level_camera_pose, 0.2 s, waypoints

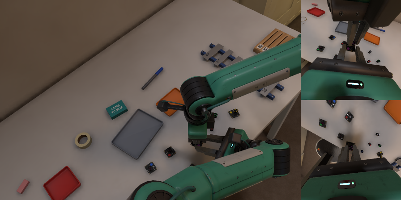R 39 736 353, -1 100 -3, 7 3 100, 14. L 56 755 340, -77 46 44, 49 0 87, 31. Camera 870, -11 82 56, 99 13 0
R510684338499600497507503600014 L514689335423546544549500587031

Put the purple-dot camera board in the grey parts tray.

R510684338499600498547503588010 L514689335423546544549500587021
